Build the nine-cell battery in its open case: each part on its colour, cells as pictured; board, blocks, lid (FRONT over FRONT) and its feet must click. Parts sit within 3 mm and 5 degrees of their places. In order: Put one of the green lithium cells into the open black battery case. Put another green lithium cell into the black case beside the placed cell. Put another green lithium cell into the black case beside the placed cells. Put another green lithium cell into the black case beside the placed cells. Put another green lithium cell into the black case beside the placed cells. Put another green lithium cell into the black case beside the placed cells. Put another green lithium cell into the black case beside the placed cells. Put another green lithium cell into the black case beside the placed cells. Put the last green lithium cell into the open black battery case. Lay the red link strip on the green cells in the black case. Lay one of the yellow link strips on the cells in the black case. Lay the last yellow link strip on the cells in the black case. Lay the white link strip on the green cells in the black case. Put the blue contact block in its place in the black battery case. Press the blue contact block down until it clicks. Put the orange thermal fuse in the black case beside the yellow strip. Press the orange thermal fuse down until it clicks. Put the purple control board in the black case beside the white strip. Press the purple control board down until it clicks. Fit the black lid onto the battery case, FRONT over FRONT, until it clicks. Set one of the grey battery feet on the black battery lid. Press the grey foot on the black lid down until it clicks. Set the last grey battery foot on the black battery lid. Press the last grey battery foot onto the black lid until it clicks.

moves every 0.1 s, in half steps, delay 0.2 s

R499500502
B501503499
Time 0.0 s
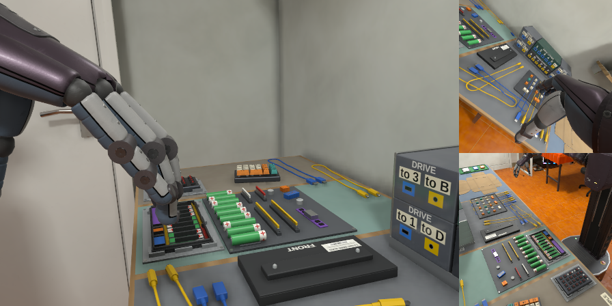C512 R479517294500600500596500528081t513490603i518589604m503590605r489590602l476588586e416481233

B502510498
B504520496
B507531494
B509541492
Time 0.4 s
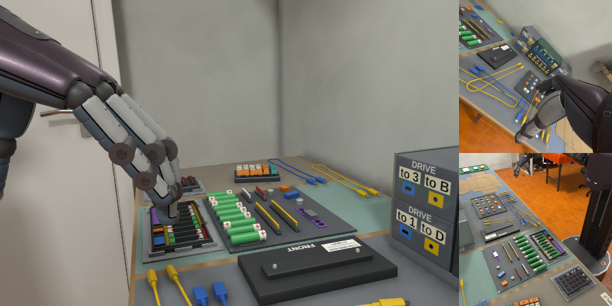C512 R478517296500600501596500527081t513490603i518589604m503590605r489590602l476588586e416481237

B511549490
B513557489
B514563487
B515567487
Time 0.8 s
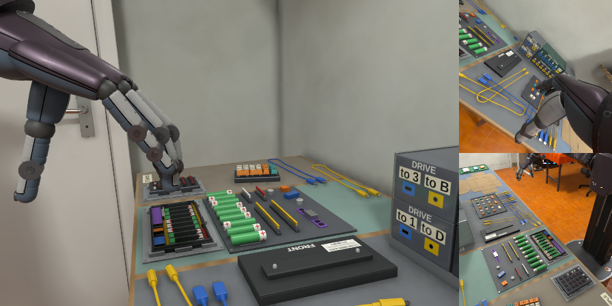C512 R477517310500600500597500525081t513490603i518589604m503590605r489590602l476588586e413481249

R499498504 B516568486
B516570486
B516571485
B515567487
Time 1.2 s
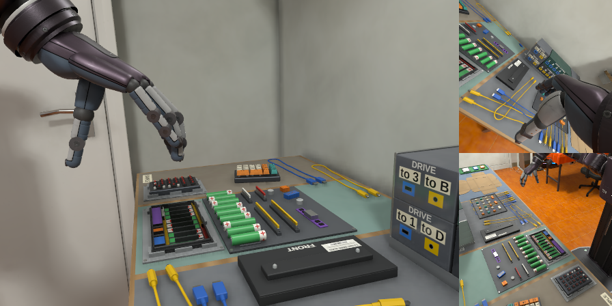C512 R474517333500600500598500522081t513490603i518589604m503590605r489590602l476588586e409481274

B515564487
B513558489
B512552489
B510543491
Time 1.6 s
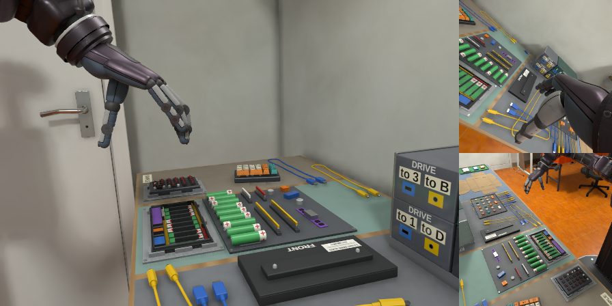C512 R473517357500600500598500518081t513490603i518589604m503590605r489590602l476588586e405481300

B508534493
B505524496
B503513498
hold
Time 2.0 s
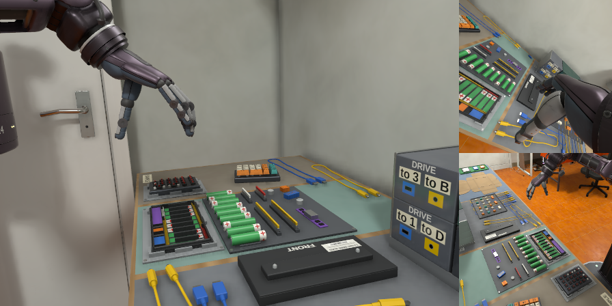C512 R473517371500600500599500515081t513490603i518589604m503590605r489590602l476588586e403481317

hold
hold
hold
hold
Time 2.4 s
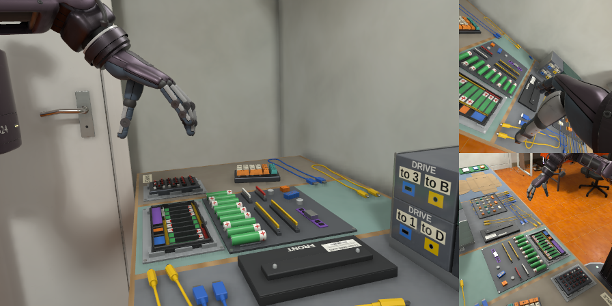C512 R473517372500600500599500515081t513490603i518589604m503590605r489590602l476588586e403481320

hold
hold
hold
hold
Ri499500500m500490501r500495501l500499500
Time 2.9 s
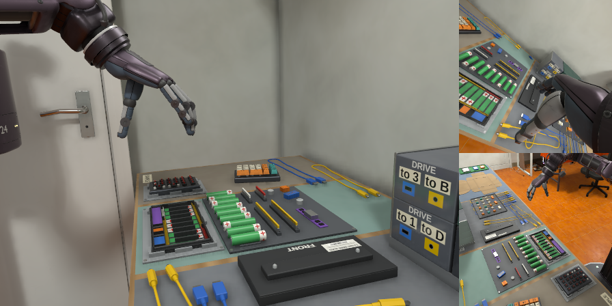C512 R473517372500600500599500515081t513490603i518589604m503590605r489590602l476588586e403481320

Ri497500500m500463490r500472498l501485506
Ri496500500m501450470r501448478l504459500
Ri496500500m502462462r502453460l506447479
Rm502482470r501474458l504462462
Rm501496486r501493476l501485465
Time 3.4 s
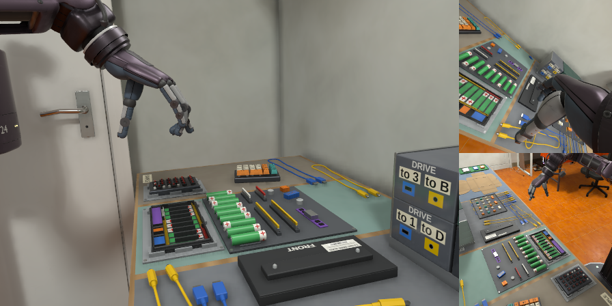C512 R473517372500600500599500515069t513490603i515589604m504554596r491560599l478571591e403481320

Rm500498494r501499490l500500483
Rm500500496r500500496l500500494
R505508505t500505501i500495501l501500497
R519526512500498500500
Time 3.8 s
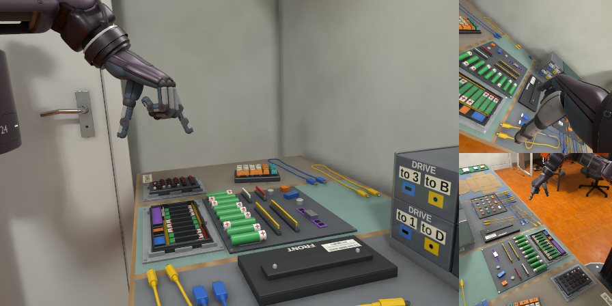C512 R473517372500600500599500515060t513489603i513588604m505537565r492534559l481532553e403481320

R538548519500496500500t500506501
R556570527500494500500t500513502i500492501m500500499r500500499
R567584531500494500500t500502500i500503499
R574594533500492500500t500514501i500492501m500500499r500500499
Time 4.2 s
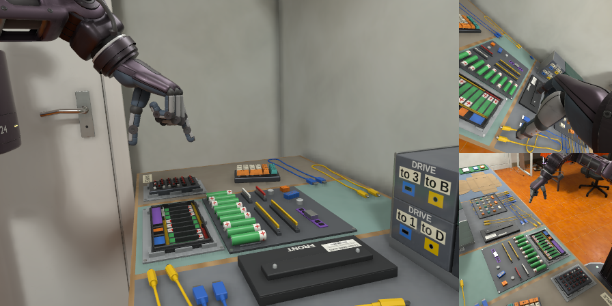C512 R476521374500600500599500516051t513495604i513580607m505537563r491534556l482532550e406481322

R576596532500492498500t500496499i500508498m500500501r500500501e568512549
R577596534500492498500t500509500i500496500m500500499r500500499
R574594533500494498500t500492499i500510498m500500501r500500501
R570590534500494498500
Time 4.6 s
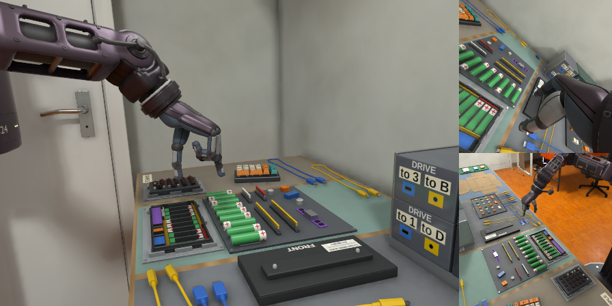C512 R489538380499600500598501521037t513505606i513572608m505537562r492534555l482532550e417482330

R561582528500494498500
R542570520
R521548511
R507524504
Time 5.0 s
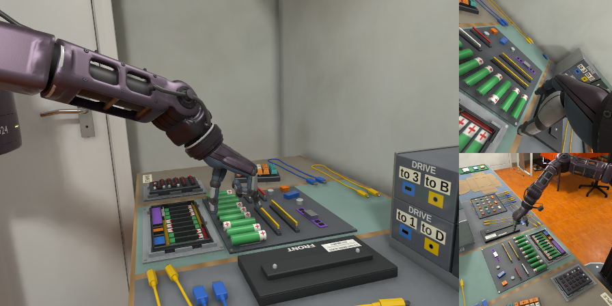C512 R503555385499600500597501525047t513498605i513578607m505537563r492534556l482532550e430488341

hold
R499500502
hold
hold
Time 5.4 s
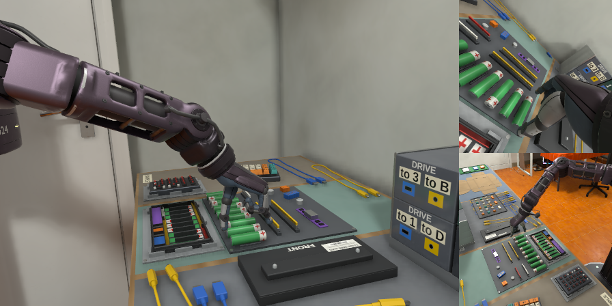C512 R506561386500600500597500526049t513496604i513579607m505537563r492534556l482532550e433492344

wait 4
R496496501
hold
hold
R499498502
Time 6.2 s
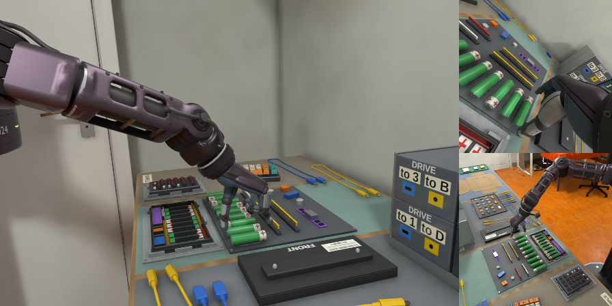C512 R506561387500600500597500526049t513496604i513579607m505537563r492534556l482532550e432492344

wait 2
R499510502
R498522500e503504505
R498530500
R500526500
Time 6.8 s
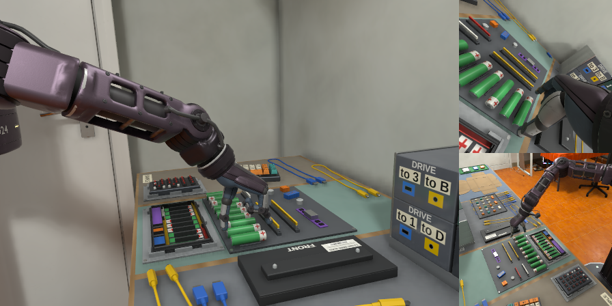C512 R506562387500600500597500526049t513496604i513579607m505537563r492534556l482532550e433492344

R498518500
hold
hold
R499498502500498500500
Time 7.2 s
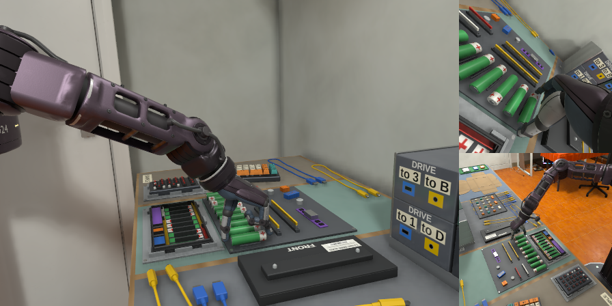C512 R506567386500600500597500526049t513496604i513579607m505537563r492534556l482532550e434494346

hold
hold
hold
Rt500505500i500501499
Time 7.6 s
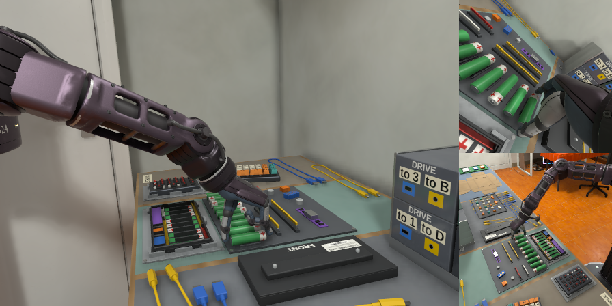C512 R506567387500600500596500527049t513496604i513579607m505537563r492534556l482532550e434494346

Ri500501499
Rt500505500i500502499
Rt500499500
Rt500504501i500502500m500500499r500500499
Rt500510501i500496501m500500497r500500497l500501498
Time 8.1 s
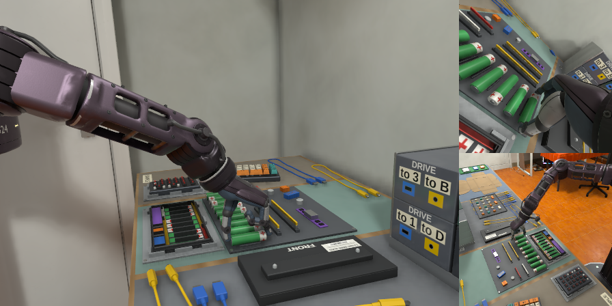C512 R506567387500600500596500527044t513500604i513578607m505537563r492534556l482532550e434494346

Rt500515500i500492501l501500498
Ri500491501m500500497l501500498
R496488501i500490501m500500497r500500498l501500498
R496472501t501510500i500489501r500500498
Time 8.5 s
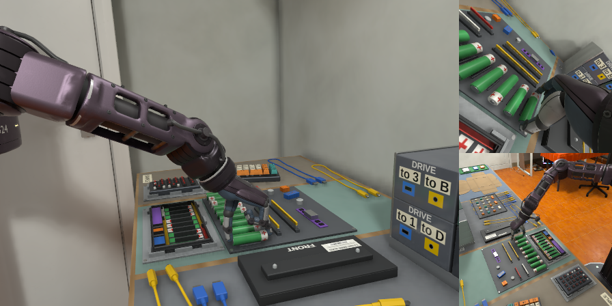C512 R506567387500600500596500527040t513505605i513579607m505537560r492534554l482533548e434494346

R480460501t501511500i500489501m500500497r500500498l500500498
R453462501r500500498l500500498
R424470502
R406482503m500500498r500500498l500501498
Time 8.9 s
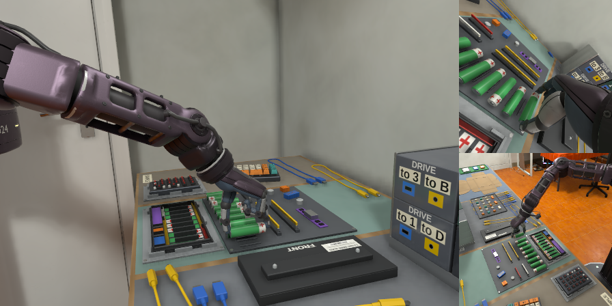C512 R503561387500600500596500527040t513504605i513578607m505537556r492534551l482533546e431491342

R402492504
R404500503e456498457
R423506505m500501498r500501498l500501499e465502468
R447518503
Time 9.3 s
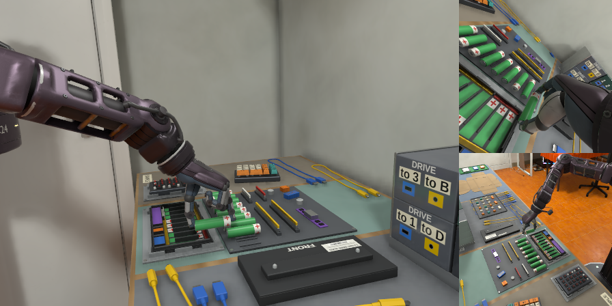C512 R488559387500600500596500526040t513504605i513578607m505537555r492534549l482534544e424491334

R472520503
R488514501
hold
R499500502t500512500r500501499
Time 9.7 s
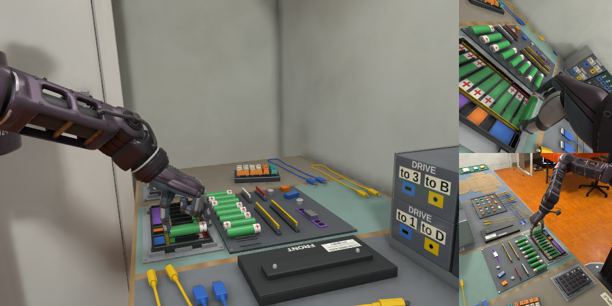C512 R479562387500600500596500526041t513504605i513578607m505538553r492534548l482535543e420492330

hold
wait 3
R496504501502500491500
R494508500503500487500
R494514500503500487500
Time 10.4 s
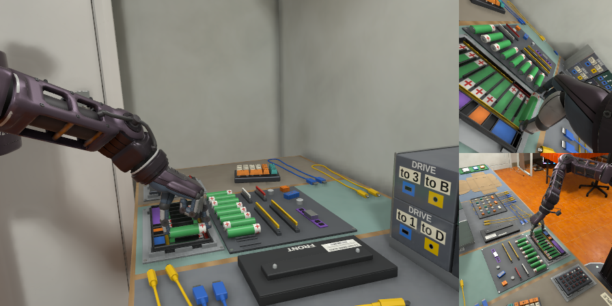C512 R478563387500600500596500527041t513504605i513578607m505538553r492535547l482535543e420492330

R496516501
R494514501
R494508501
R496504501498498509500
